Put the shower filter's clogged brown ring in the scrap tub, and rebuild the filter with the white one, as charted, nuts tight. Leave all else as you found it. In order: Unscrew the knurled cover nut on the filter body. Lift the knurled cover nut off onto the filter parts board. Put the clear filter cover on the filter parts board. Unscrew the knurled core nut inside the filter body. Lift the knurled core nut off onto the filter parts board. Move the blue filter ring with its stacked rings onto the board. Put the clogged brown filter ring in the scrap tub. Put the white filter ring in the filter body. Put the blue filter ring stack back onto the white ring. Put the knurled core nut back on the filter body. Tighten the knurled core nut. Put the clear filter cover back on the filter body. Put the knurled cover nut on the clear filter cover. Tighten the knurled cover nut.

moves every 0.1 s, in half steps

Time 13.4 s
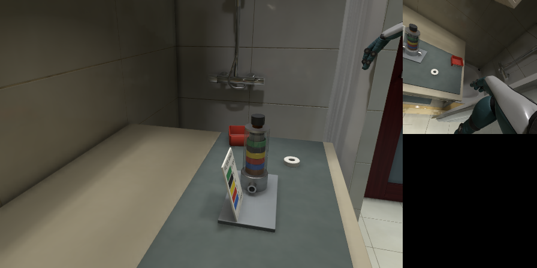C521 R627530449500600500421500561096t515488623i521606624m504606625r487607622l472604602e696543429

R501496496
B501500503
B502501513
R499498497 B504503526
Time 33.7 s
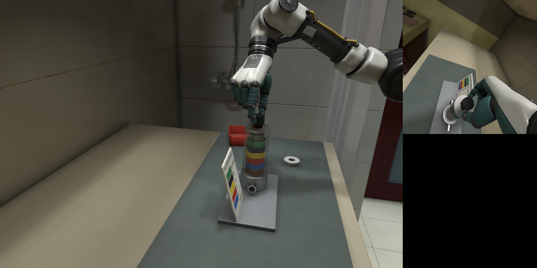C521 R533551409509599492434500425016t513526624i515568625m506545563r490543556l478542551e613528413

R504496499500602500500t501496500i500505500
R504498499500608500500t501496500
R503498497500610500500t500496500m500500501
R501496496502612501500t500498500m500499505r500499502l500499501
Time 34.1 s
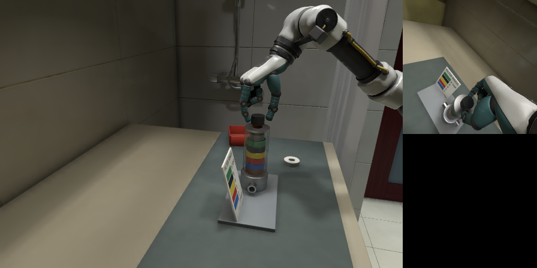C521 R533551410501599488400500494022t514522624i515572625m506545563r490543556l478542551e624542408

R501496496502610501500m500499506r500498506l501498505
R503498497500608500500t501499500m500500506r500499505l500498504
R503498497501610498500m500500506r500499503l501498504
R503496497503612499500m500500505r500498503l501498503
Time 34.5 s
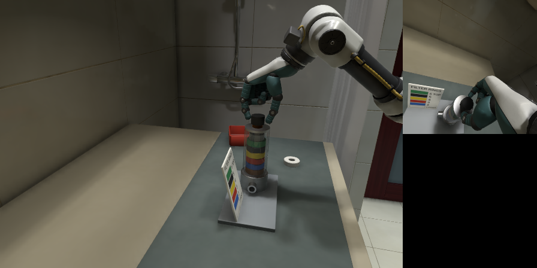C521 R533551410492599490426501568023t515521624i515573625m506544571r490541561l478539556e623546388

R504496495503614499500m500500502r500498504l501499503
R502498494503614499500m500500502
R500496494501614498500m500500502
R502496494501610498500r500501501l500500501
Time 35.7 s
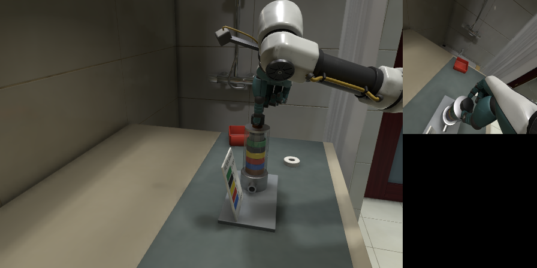C521 R533551409489599504530500595018t515524624i515569625m506544574r490540566l478539559e607528375

Rt500503500i500495500
Rt500503500i500495500
R503496499500492500500t500498500i500495500
R503498499498456499500t501500500i500499500
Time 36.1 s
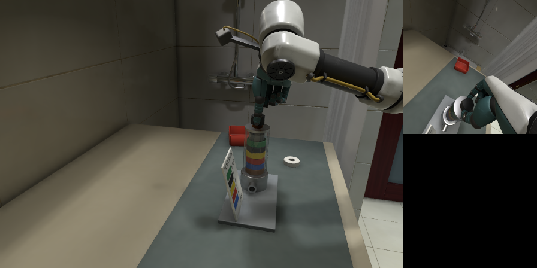C521 R533551409489599503525500597016t515524624i515566626m506544574r490540566l478539559e607528375

R503498499498416499500t501505499i501495498m500500499r500500499
R503496499499394502500t501510498i502490497m500500497r500500497l500500497
R502496501501388503500t501511498i502488497l501500497
R502496501502386501500m500500497r500500497
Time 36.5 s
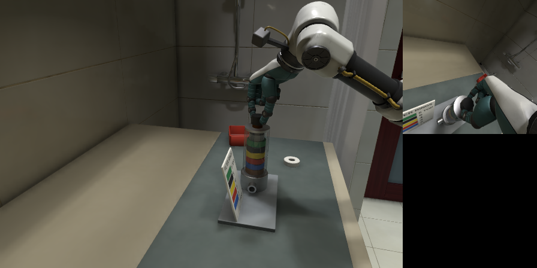C521 R533551410490599494451500587014t516526624i515565625m507544572r490540563l479539557e618541378

R500496500500386500500t500510498m500500497r500500497l501501498
R500496500500386500500m500500497l501501498
R501494498500390500500m500500497r500500497l500500498
R501496498500390500500m500500497r500501497l500500498
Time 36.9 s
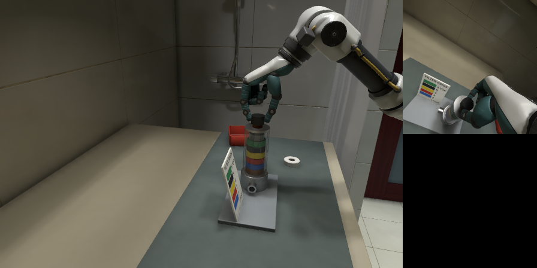C521 R533551409498599489403500524014t516526624i515565625m507544568r490540560l479540555e624546395

R501496498498390499500
R503496499498388499500m500500497r500501497l500501498
R503496499498388499500
R503496499498392499500t500509498m500500497r500501498l500501498
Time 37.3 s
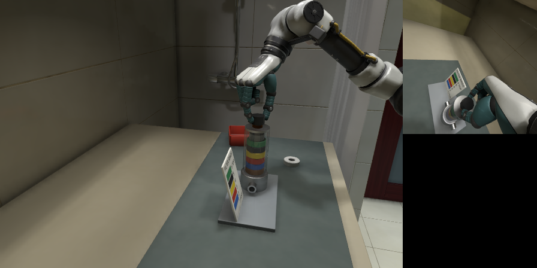C521 R532551409506599491416500446013t516526624i515565625m507544565r490541557l478541552e620538412

R503496499498398499500
R503494499498418499500
R504494499498456499500m500501499r499501499
hold
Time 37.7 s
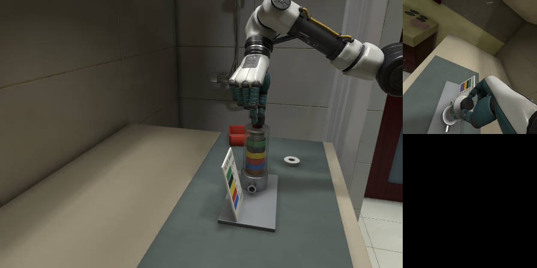C521 R532551409510599493450499414014t516526624i515565625m507544563r490542556l478541551e610525412

hold
Rt500507498i501491497r500501500
R504496501503508499500t500503499i500496499r501500500
R504496501503540499500t500499500i500501500
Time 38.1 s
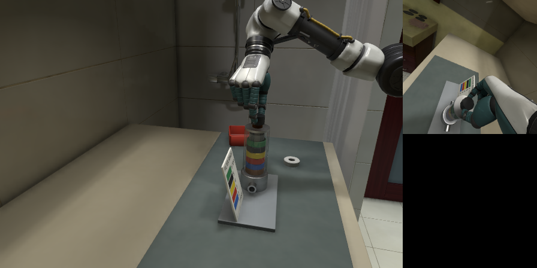C521 R532551409510599493445500416014t515526624i515567625m507545563r490543556l478541551e610525412

R504496501503574499500t500496500i500502500
R506496500500596500500t500495500i500504500r499500500
R504498499500608500500t500494500i500506499m500499505r500498503l501498502
R503498497500612500500t500497501m500498507r500498506l501498505
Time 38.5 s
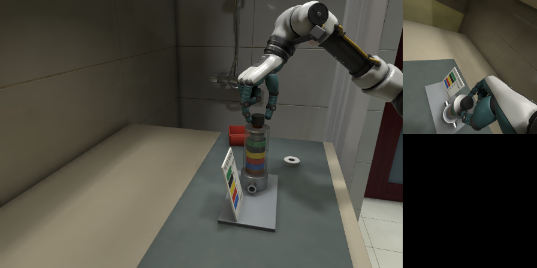C521 R533551410503599489404500472022t515521624i515572625m507544565r490541558l479540552e622539411

R503496497500610500500m500498508r500498506l501498505
R504496495500610500500i500501500m499500506r500500503l500499503
R504498495500608500500i500499501m499501505r500500502l500500502
R504498495501610498500r500500502l500500502
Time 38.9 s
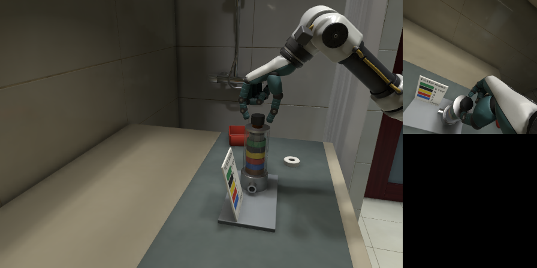C521 R533551410493599489413500550023t515520625i515574625m506543573r490540562l479539557e624546393

R504498495501612498500
R502498494503614499500i500499500r500500502l500500502
R502498494503612497500r500500502
R501496492501612496500
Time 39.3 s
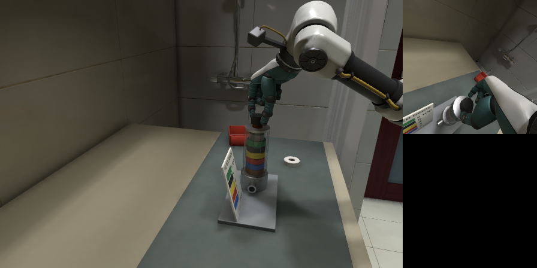C521 R533551410488599497478500598023t515520625i515574626m506544574r490540565l478539559e617540378

R500496494501610498500
R501496496502594501500
R503496497502554501500
hold
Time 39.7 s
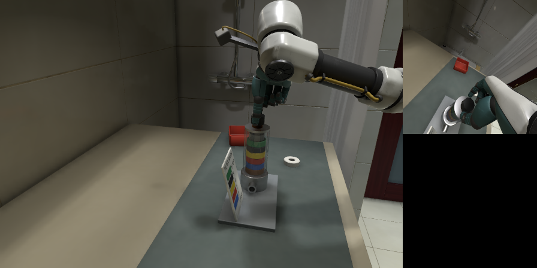C521 R533551409489599504531499595023t515520625i515574626m506544574r490540565l478539559e607528375

R505496497
hold
Rt500506500i500494500
hold
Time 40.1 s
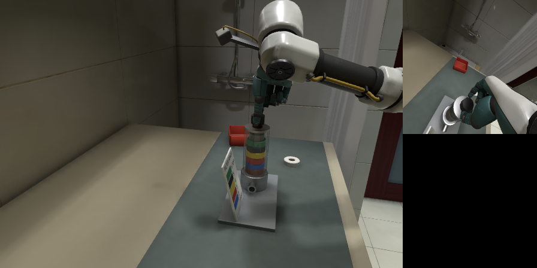C521 R533551409489599504531500595020t515523625i515571626m506544574r490540565l478539559e607528375

Rt500506500i500494500
Rt500501500i500493500
Ri500494500
R503496499498498499500t500503499i500497499
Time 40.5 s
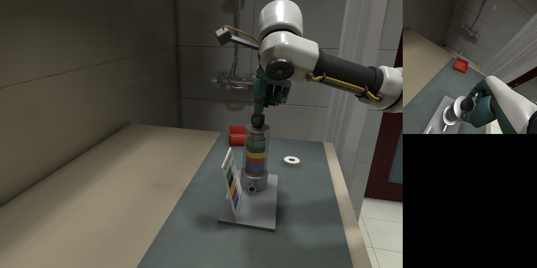C521 R533551409489599504531500595016t515524625i515566626m506544574r490540565l478539559e607528375

R503496499498482499500t501508498i501495498m500500499
R503496499500442500500t501513497i501491497m500500497r500500497l501501498
R503496499500408500500t501515497i502488497
R504496501499392502500m500500497l501501497
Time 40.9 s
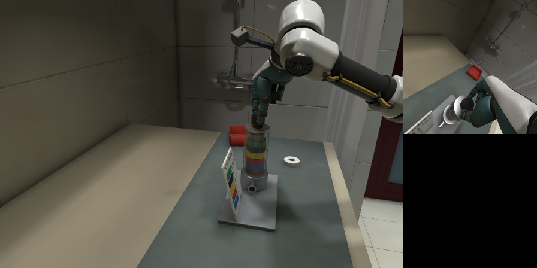C521 R533551409489599497483501599013t516527624i515566626m506544571r490540563l479540557e613536376

R502496501499388502500t500512497m500500497r500500497
R502496501502386501500m500500497l500500498
R500496500502386501500m500500497r500500497l500500498
R500496500500388500500
